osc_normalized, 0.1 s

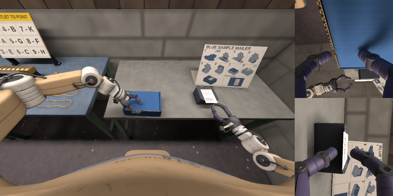R 398 -419 881, 93 34 -13, 13 0 99, 19, tips 0 -18 146, 0 17 147. L 393 44 890, -2 -61 -79, 100 -4 0, 40, tips 0 30 145, 0 -27 145. Base. Head 0 54. Camera 90 -2 1411, 58 0 -81, 0 -100 0

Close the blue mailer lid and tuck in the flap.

[-0.003, 0.001, 0.002, 0.000, 0.000, 0.000, 0.69, 0.000, 0.000, 0.000, 0.000, 0.000, 0.000, -0.007, 0.001, -0.002, 0.000, 0.000, 0.000, 0.13, 0.000, 0.012, -0.001, 0.000, 0.000, 0.000, 0.000, 0.000, 0.000, 0.000, 0.000]
